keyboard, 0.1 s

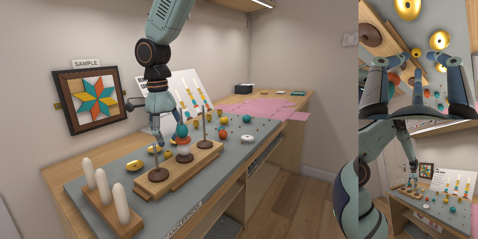R -66 221 504, 1 100 -1, 24 1 97, 41, tips 0 -29 146, 25 14 146, -25 14 147. Base. Camera 1109, -3 31 95, 100 9 0

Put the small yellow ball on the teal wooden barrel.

> d1 f8
